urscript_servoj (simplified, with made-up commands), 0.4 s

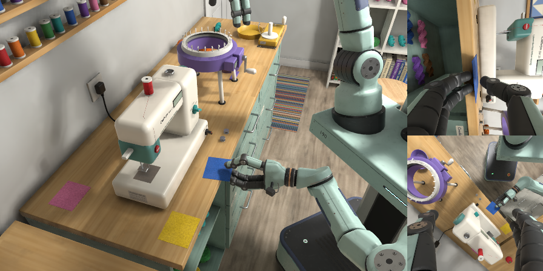R joints 10 3 11 74 -67 129 -140, 459 -399 462, 0 0 -100, 0 100 0, 152, tips 0 -92 177, 15 90 178, -15 90 178. L joints 23 99 44 124 -3 -81 124, 540 -203 2, 73 -67 -11, 8 -7 99, 16, tips 0 22 176, 15 -17 178, -15 -16 178. Torso joints 507. Camera 909 454 807, -29 -70 -65, -91 42 -4
right: servoj([0.1678, 0.0610, 0.1888, 1.2831, -1.1755, 2.2455, -2.4380])
right: rq_move(0)
right: set_thumb([0.000, -0.092, 0.177])
right: set_index([0.015, 0.090, 0.178])
right: set_middle([-0.015, 0.090, 0.178])
left: servoj([0.4000, 1.7311, 0.7676, 2.1571, -0.0576, -1.4210, 2.1563])
left: rq_move(229)
left: set_thumb([0.000, 0.022, 0.176])
left: set_index([0.015, -0.017, 0.178])
left: set_middle([-0.015, -0.016, 0.178])
set_torso([0.507])

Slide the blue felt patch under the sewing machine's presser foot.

left: servoj([0.4090, 1.7880, 0.7562, 2.1292, -0.1256, -1.4747, 2.1743])
left: rq_move(249)
left: set_thumb([0.000, 0.013, 0.173])
left: set_index([0.015, -0.008, 0.175])
left: set_middle([-0.015, -0.009, 0.175])
